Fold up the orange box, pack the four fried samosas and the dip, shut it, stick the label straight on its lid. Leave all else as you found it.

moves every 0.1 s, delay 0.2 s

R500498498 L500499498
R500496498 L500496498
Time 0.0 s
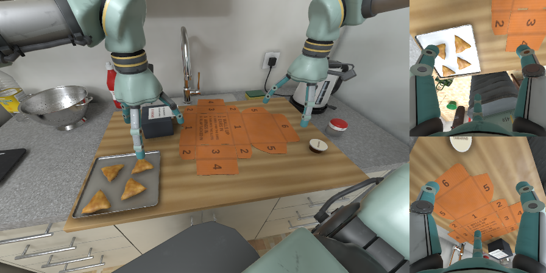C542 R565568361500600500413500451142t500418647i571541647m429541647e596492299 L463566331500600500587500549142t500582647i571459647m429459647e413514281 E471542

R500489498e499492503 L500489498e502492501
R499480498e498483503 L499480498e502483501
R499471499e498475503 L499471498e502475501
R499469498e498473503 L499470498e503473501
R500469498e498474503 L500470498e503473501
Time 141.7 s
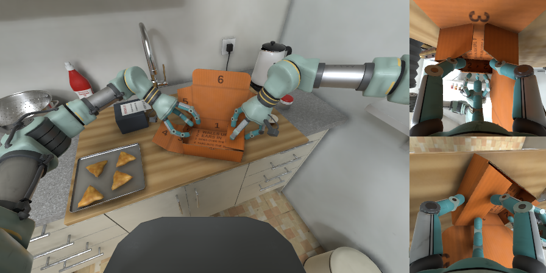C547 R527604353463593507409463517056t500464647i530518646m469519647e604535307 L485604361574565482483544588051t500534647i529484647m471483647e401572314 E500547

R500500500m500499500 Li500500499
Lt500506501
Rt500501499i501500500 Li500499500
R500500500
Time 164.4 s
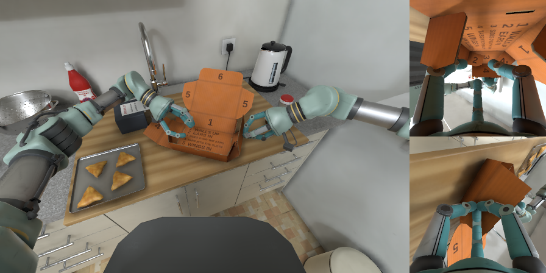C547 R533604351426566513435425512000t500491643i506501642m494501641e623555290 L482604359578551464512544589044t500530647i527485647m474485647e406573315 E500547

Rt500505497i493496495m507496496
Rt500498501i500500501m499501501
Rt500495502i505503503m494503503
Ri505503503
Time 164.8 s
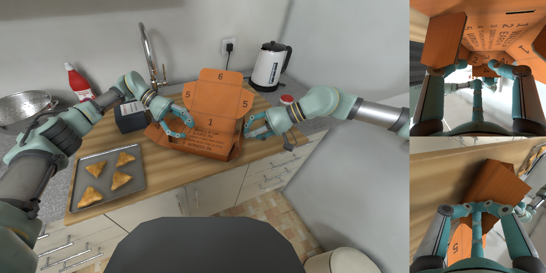C547 R533604351426566513435425512000t500491643i506501642m494501641e623555290 L482604359578551464512544589044t500530647i527485647m474485647e406573315 E500547

Rt500500499i500500499m500501500 Li500500499
Rt500512494i485492490m514492491
Rt500522487i474486479m526486480
Ri477487480m524487480
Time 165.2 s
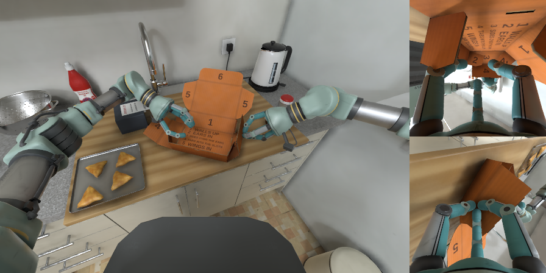C547 R533604351426566513435425512005t500488644i509503643m491503643e623555290 L482604359578551464512544589044t500530647i526485646m474485647e406573315 E500547

Rt500512493i484491488m516492488
Rt500505497i492495495m508496495 Li501499501
Rt500499500i499500500m500500501
Rt500494502i505503503m494503503
Ri505503503
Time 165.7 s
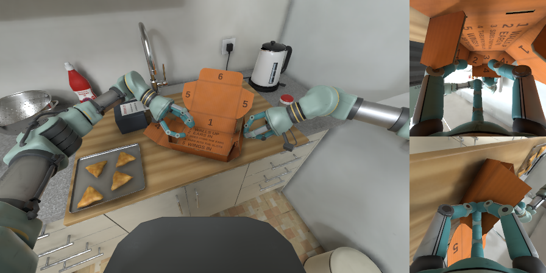C547 R533604351426566513435425512000t500491643i506501642m494501641e623555290 L482604359578551464512544589044t500530647i526485646m474485647e406573315 E500547

Ri504502502
Rt500508497i491495495m509496495 Li499501500
Rt500519490i478488484m521489485
Rt500523486i473485477m527486478
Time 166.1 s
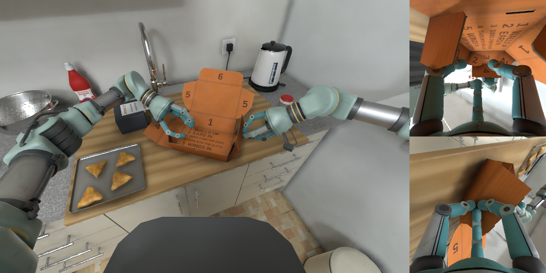C547 R533604351426566513435425512008t500486645i510503644m490503644e623555290 L482604359578551464512544589045t500530647i527484647m474485647e406573315 E500547

Rt500517489i478488482m521489483
Rt500511494i486492489m514493490
Rt500504497i493496495m506497496
Rt500498501i501501500m499501501 Li500501500
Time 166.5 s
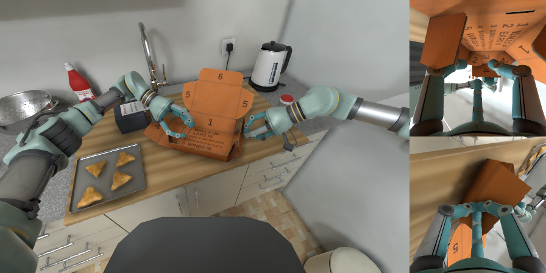C547 R533604351426566513435425512000t500491643i506501642m495501641e623555290 L482604359579551464512544589044t500530647i526485647m474485647e406573315 E500547

Rt500495502i505503503m494503503
Ri505503502
Rt500501500i499500500m499500500
Rt500513493i485492489m514492490
Rt500522486i474486478m526486479
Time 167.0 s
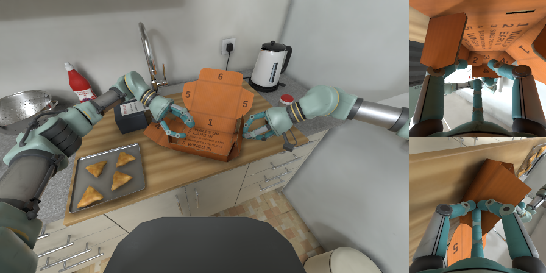C547 R533604351426566513435425512006t500487645i510503644m490503644e623555290 L482604359579551464512544589044t500530647i526485647m474485647e406573315 E500547

Rt500520487i476487479m524487480
Rt500514492i482490487m518491487
Rt500507496i490494494m510495494
Rt500501499i497499499m503500499
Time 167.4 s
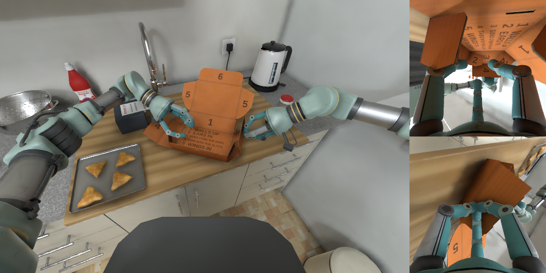C547 R533604351426566513435425512000t500492642i505501641m495501641e623555290 L482604359579551464512544589044t500530647i526485647m474485647e406573315 E500547

Rt500495502i505503503m495504503
Rt500495502i505503503m495504503
Li501500500
Rt500507497i492495495m508496496
